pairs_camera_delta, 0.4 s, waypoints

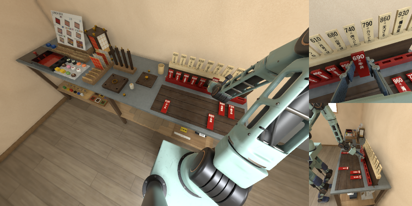R 431 -142 748, 36 -36 86, 91 36 -22, 41. Base. Camera 719, 0 -53 -85

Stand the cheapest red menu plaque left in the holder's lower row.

position x=+10 y=-23 z=+28 rotation rx=+11.5 ry=+3.0 rz=-4.1 grip=-9 | base forward=+0 left=+0 turn_left=+0.0
